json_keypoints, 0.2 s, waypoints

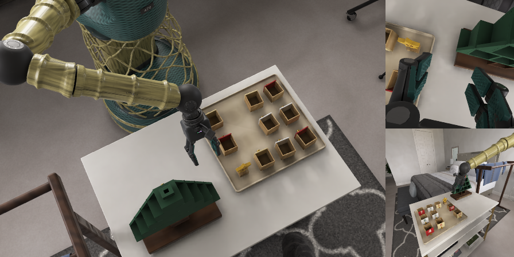R 788 -195 188, 42 -10 -90, -23 -97 1, 66. Base. Camera 1207 -471 1491, -36 21 -91, 62 78 -6
{"arm": {"points": [737.2, -182.1, 295.6, 797.8, -152.5, 187.4, 778.4, -236.6, 187.9]}, "base": [0.0, 0.0, 0.000]}

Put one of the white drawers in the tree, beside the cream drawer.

{"arm": {"points": [749.4, -132.8, 281.0, 810.7, -103.4, 173.0, 790.5, -187.4, 173.3]}}
